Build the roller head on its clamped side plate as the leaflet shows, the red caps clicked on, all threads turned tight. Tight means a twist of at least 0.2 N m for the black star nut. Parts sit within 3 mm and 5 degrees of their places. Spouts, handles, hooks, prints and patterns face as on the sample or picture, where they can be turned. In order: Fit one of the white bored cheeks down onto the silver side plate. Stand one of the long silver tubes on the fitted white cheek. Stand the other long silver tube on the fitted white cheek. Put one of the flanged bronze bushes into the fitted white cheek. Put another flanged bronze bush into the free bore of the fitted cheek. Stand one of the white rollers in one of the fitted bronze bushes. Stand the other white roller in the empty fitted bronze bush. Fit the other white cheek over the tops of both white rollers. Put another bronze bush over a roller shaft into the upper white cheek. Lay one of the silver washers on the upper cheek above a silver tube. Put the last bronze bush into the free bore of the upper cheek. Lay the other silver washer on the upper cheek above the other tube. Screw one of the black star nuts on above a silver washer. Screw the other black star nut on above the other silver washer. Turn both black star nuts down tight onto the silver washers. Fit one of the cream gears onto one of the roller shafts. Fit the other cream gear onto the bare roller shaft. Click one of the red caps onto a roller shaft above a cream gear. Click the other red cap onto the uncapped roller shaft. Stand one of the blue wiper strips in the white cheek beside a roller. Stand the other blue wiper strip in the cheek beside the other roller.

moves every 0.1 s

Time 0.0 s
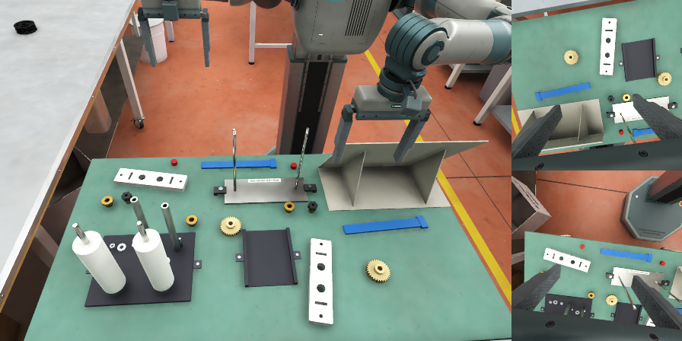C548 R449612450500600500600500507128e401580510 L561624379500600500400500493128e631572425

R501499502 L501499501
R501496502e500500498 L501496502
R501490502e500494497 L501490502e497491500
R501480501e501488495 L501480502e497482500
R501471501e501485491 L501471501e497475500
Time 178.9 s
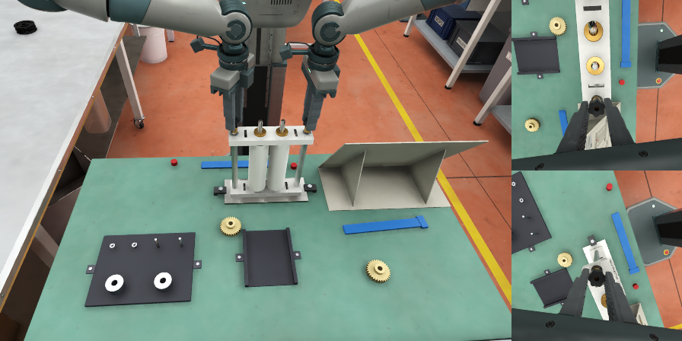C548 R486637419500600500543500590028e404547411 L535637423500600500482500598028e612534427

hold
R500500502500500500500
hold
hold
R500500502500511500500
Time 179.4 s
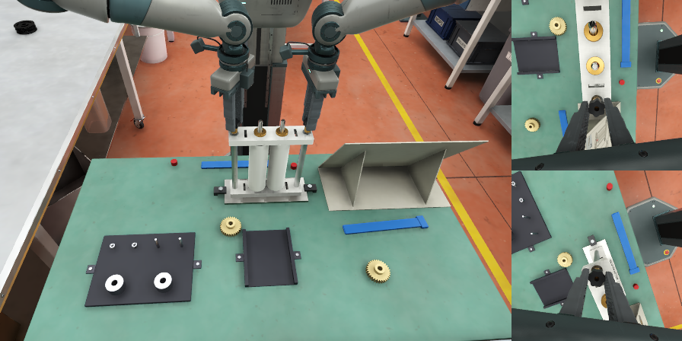C548 R486637419500600500543500590028e405547410 L535637423500600500482500598028e612534427

R500500502500523500500e501500500
R500500502500541501500
R500500502500554501500
R500500502500564500500
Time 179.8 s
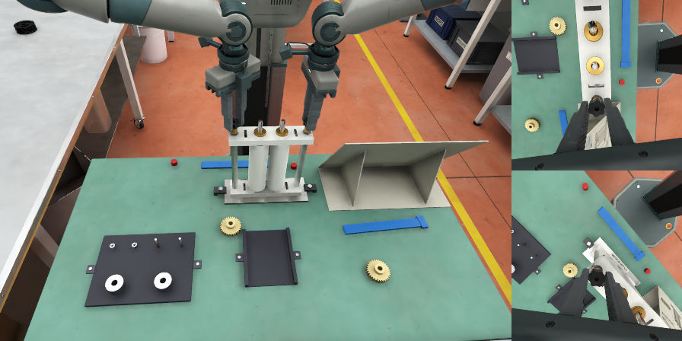C548 R486637419500600500578500562028e405547410 L535637423500600500482500598028e612534427

R500500502500567500500e500504500
R501500502500568501500
R501500502500568500500
R501500502500568500500e499505500
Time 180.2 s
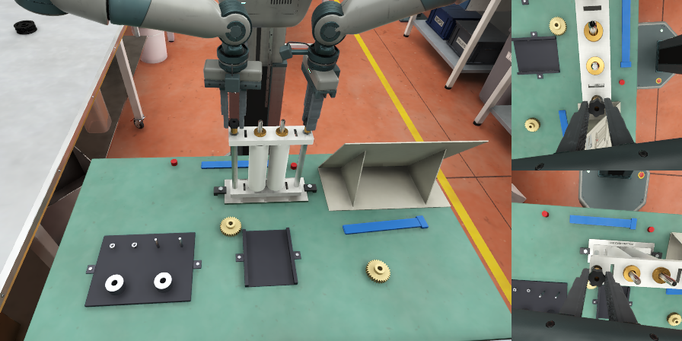C548 R486637419500600500600500500028e404549411 L535637423500600500482500598028e612534427

R501500502500568500500
R501500502501568500500
R501500502500568500500e499504500
R501500502500568500500
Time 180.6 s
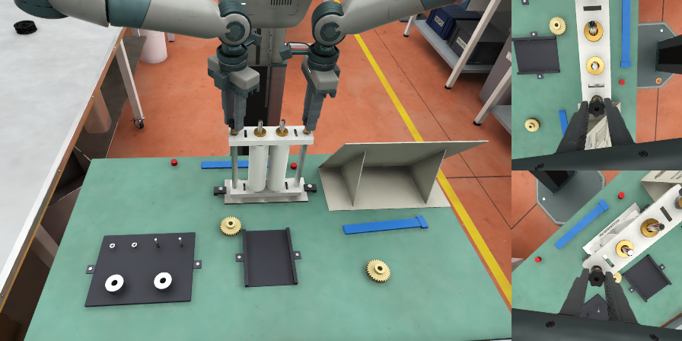C548 R486637419500600500565500424028e404550411 L535637423500600500482500598028e612534427

R501500502500568500500
R501500502500569500500e499505500
R501500502500569500500
R501500502500568500500
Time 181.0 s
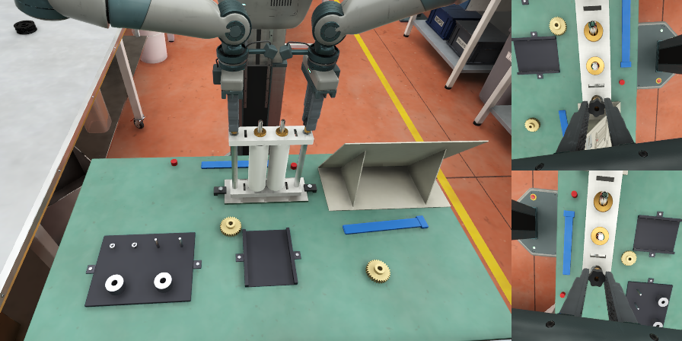C548 R486637419500600500502500400028e403551411 L535637423500600500482500598028e612534427

R501500501500568500500e499506499
R501500501500568500500
R501500501500568500500e500505500
R501500501500568500500
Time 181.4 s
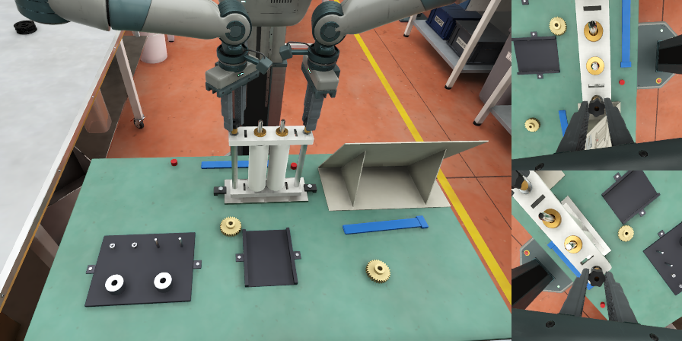C548 R486637419500600500426500433028e403553411 L535637423500600500482500598028e612533426

R501500501500568500500
R501500501500568500500e500505499
R501500501500568500500
R501500501500568500500
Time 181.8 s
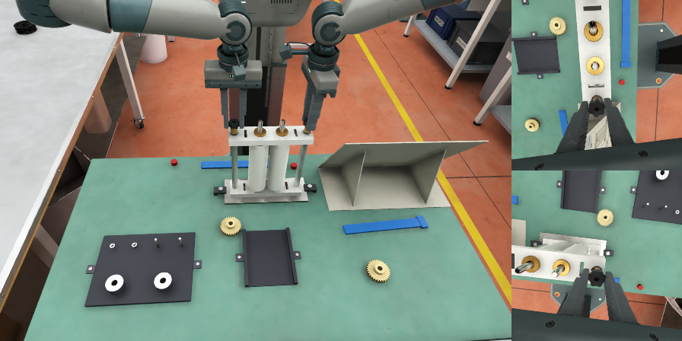C548 R486637419500600500400500504028e403554411 L535637423500600500482500598028e612534427

R501500501500569500500e500505500
R501500501500569500500
R501500501500567500500
R501500501500557500500
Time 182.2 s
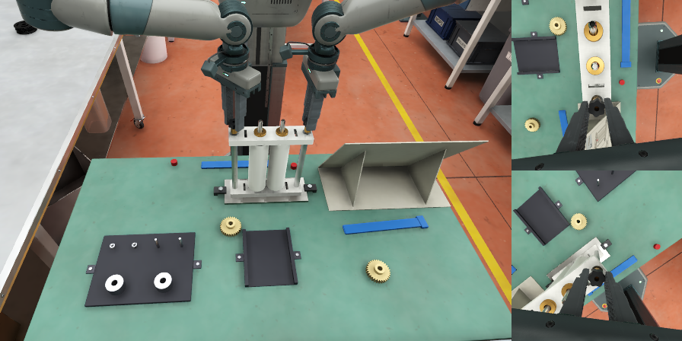C548 R486637419500600500431500572028e403556411 L535637423500600500482500598028e612534427

R500500501500545500500
R500500501500528500500e500502500
hold
hold
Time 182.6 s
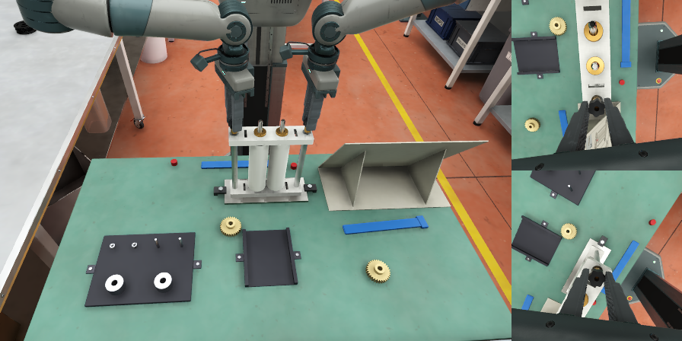C548 R486637419500600500457500590028e403557411 L535637423500600500482500598028e612534427

hold
hold
L501500502500488500512
L501500502500475500500
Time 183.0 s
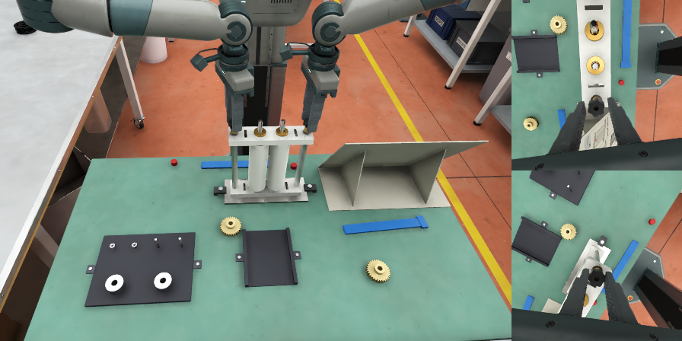C548 R486637419500600500458500591028e403557411 L536637423500600500477500597040e612534426

L500499501500457500500
R500500501500500500500 L500499500500444500500e500504500
L500499500500435500500
L500499501500431500500e499502500
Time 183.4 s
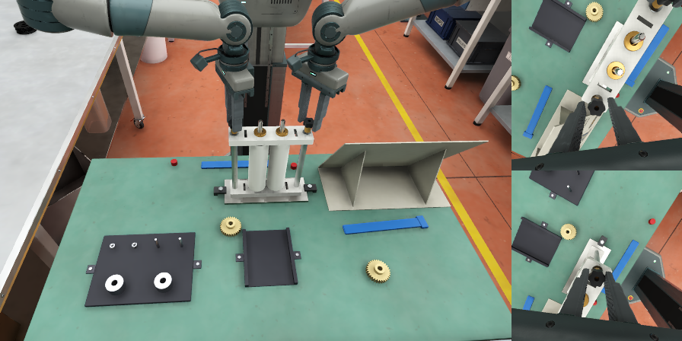C548 R486637419500600500458500591028e403557411 L536637423500600500425500566040e613535427

L500499501500429500500
L500499501500429500500e501500500
L500500501500429500500
R500500501500498500512 L500499501500429500500
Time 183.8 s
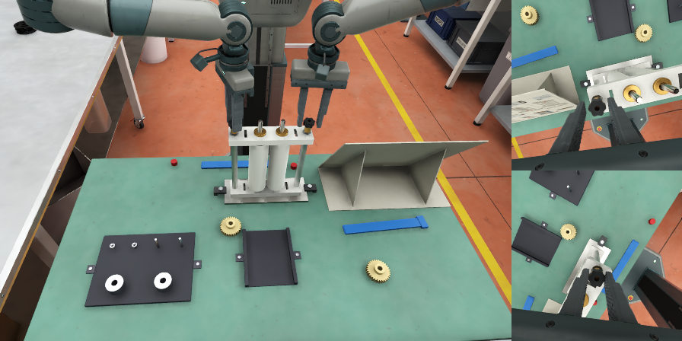C548 R486637419500600500458500591028e403557411 L536637423500600500400500491040e613535427

R500500501500488500500 L500500501500429500500e502502500
R500500501500476500500 L500499501500429500500
R500499501500458500500 L500499501500429500500
R500498501500444500500e501494500 L500499502500429500500e501503500
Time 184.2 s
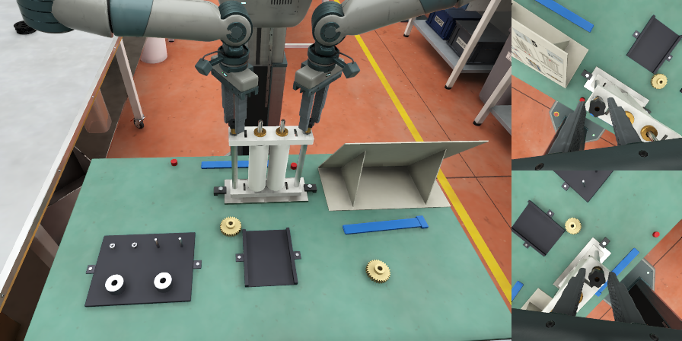C548 R486637419500600500433500574040e403557411 L536637423500600500437500422040e613536427

R500499501500435500500 L500499502500429500500
R501499501500431500500 L500500502499429500500
R501500502500430500500e500495500 L500500501499430500500e500503499
R500499501500430499500 L500500501500430500500
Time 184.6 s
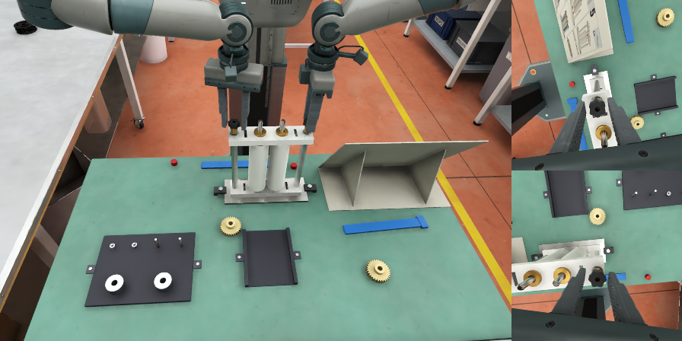C548 R486637419500600500400500506040e403555411 L536637423500600500512500401040e613537427

R500499501500430499500 L500499501500429501500e502501501
R500499501500430499500 L499499501500429501500
R500499502500430500500e500495500 L499499501500429500500
R500499501500430500500 L500499501500429500500e501501500
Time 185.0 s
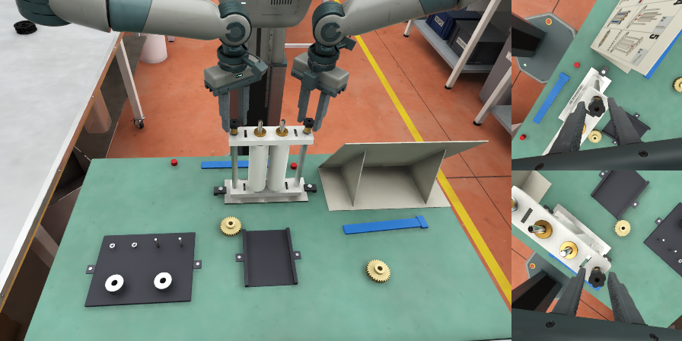C548 R486637419501600500425500433040e403554411 L535637423500600500580500440040e614537427

R500499501500430500500 L500499501500429500500
R500499501500430500500 L500499501500429500500
R500499502500430500500e501496500 L500500502500429500500e501504499
R500499502500430500500 L500500501500431500500
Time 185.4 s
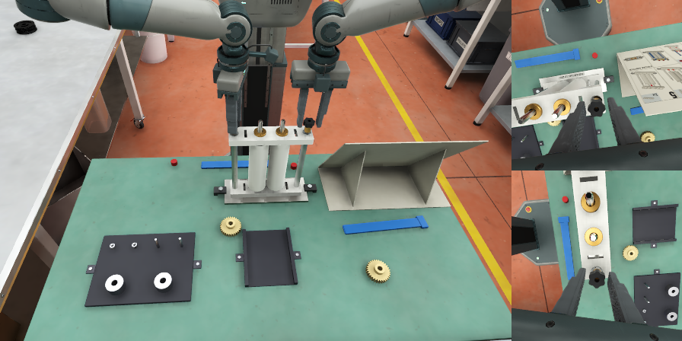C548 R486637419500600500495500400040e403552411 L535637423500600500599500516040e614538427

R500499501500430500500 L500499501500441500500
R500500501500430500500e501496500 L500499501500453500500e500502500
R500500501500430500500 L500499501500471500500
R500499501500430500500 L500499501500487500460
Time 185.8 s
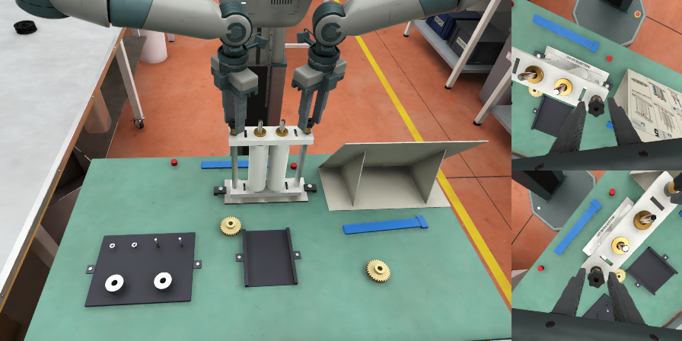C548 R486637419500600500568500426040e404550411 L536637423499600500579500562037e614538427

R500499502501429500500e501495499 L500499501500506500500
R500499501501429500500 L501499502500523500500
R500499501500430500500 L501499502499542500500
R500500502500430500500 L501499502499557500500
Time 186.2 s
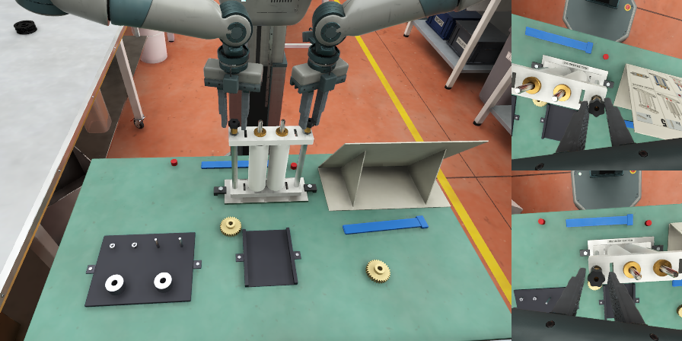C548 R486637419500600501600500497040e404549410 L535637423500600500592500538028e614538426

R500499502500430500500 L500499502499566499500e498499500
R500499502500432500500e503496500 L500499502499570500500
R500499501500441500500 L501499502499571500500
R500498501500453500500 L501499502499571500500
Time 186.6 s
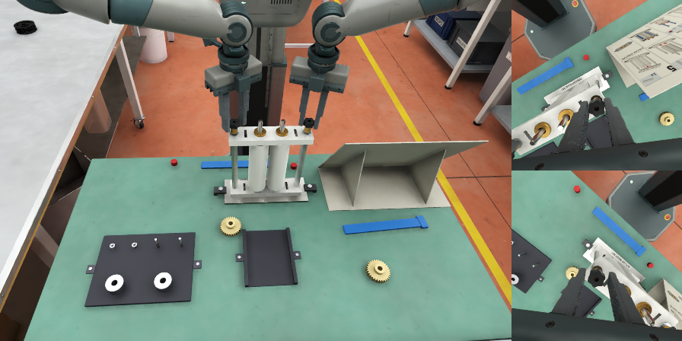C548 R486637419499600500580500560040e405548410 L535637423500600500596500472028e614537427

R500499501500471500500 L501499502499571500500e498499500
R501499501500487500460 L501499502499571500500
R501499502500506500500 L501499502499571500500e498497500
R501499501500523500500 L501499502499571500500
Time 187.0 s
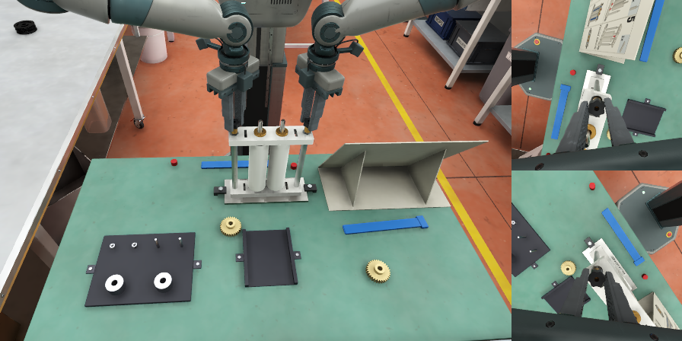C548 R486637419499600500567500575028e405547410 L535637423500600500537500407028e614537427

R501499502500542500500e499502500 L501499502499571500500e499497500
R501499502500556500500 L501499502499571500500
R501499502500565500500 L501499502499571500500
R501499502500568500500e498504500 L501500502499571500500e499500500
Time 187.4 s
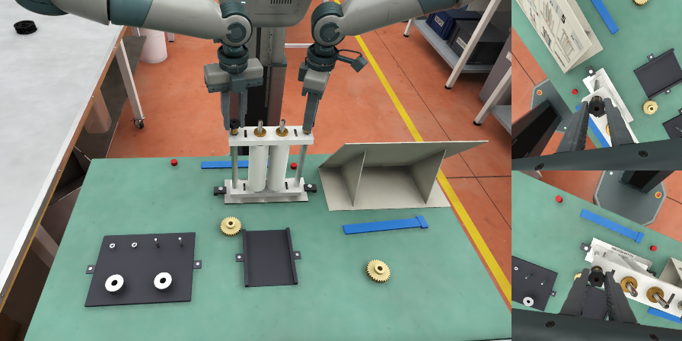C548 R486637419500600501597500522028e405548410 L535637423500600500459500409028e613536426

R501499502500570500500 L501500502499571500500
R501499502500570500500 L501500501500571500500e499497500
R501499502500570500500 L501500501500571500500
R501499502500570500500e499504500 L501500501500571500500e500498500
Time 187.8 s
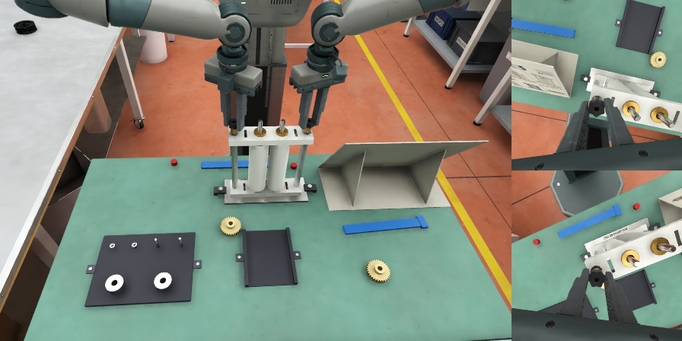C548 R486637419500600501589500455028e404550411 L535637423500600500410500457028e613535426

R501499502500570500500 L501500501500571500500
R501499502500570500500 L501500502500571500500e500499500
R501499502500570501500 L501500502500571500500
R501499501500570501500e500504500 L501500502500571500500e500499500
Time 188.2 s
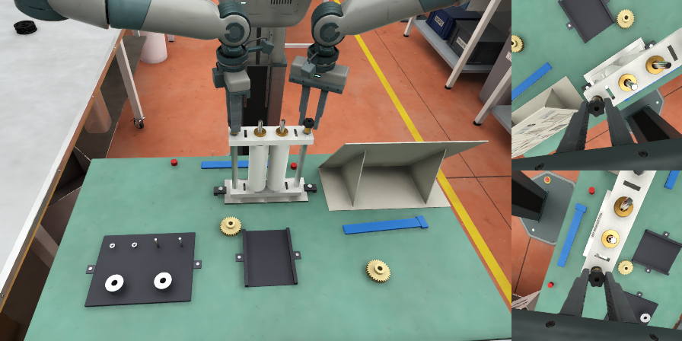C548 R486637419501600500521500402028e403551411 L535637423500600500410500544028e613535427

R501499501500570501500 L501500502500571500500
R501499501500571501500 L501500502500569500500e499498500
R501499501500571500500 L500500502500560500500
R501499501500570500500e500504500 L500500502500547500500
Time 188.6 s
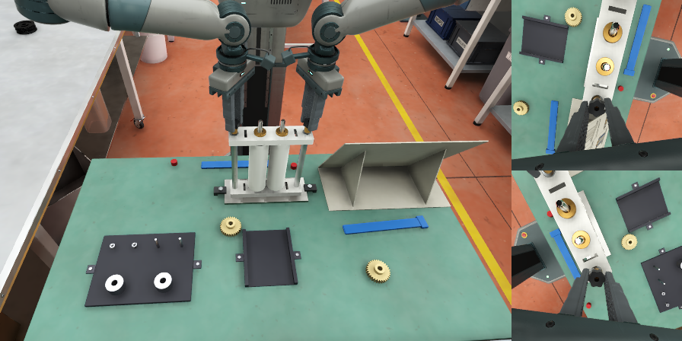C548 R486638419501600500445500417028e403553411 L535638423500600500464500593028e612534427

R501499501500570500500 L500499502500529500500
R501499501500570500500 L500499502500515500500
R501499501500570500500e501505499
R501499501501570500500
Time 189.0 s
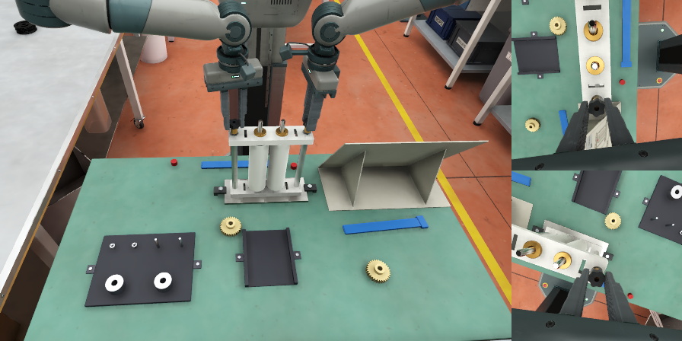C548 R486638419500600499402500481028e403554411 L535638423500600500483500598028e612534427

R501499501501570500500e502503500
R501499501500571500500
R501499501500571500500
R501499501500569500500
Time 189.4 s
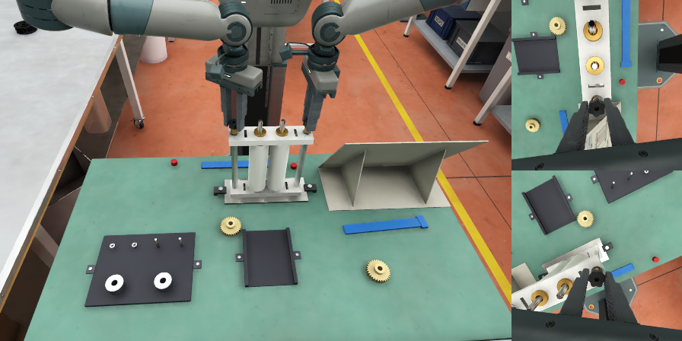C548 R486638419500600499418500557028e403556411 L535638423500600500483500599028e612534426

R501499501500559500500e498504500
R501499501500546500500
R501499501500529500500
hold
